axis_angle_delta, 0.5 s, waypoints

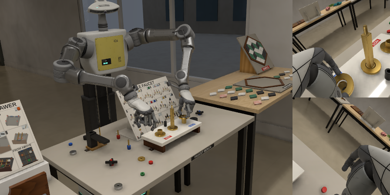R 811 -264 172, -1 0 -100, 97 25 -1, 38, tips 13 14 127, 16 88 129, 6 47 80, -11 43 71. L 708 84 102, -5 -24 -97, -98 21 0, 28, tips 15 -20 124, 16 -80 124, 7 -49 68, -11 -46 60. Base. Camera 1820 -1029 717, -76 58 -30, 62 78 -6

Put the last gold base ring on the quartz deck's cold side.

right position: 0.0 0.0 0.0; thumb: 0.0 0.0 0.0; index: 0.0 0.0 0.0; middle: 0.0 0.0 0.0; ring: 0.0 0.0 0.0
left position: 0.0 0.1 -0.7; gripper: 1.4; thumb: 0.7 -3.0 -1.0; index: 0.5 2.8 -1.3; middle: 0.0 0.0 0.1; ring: 0.0 0.1 0.1
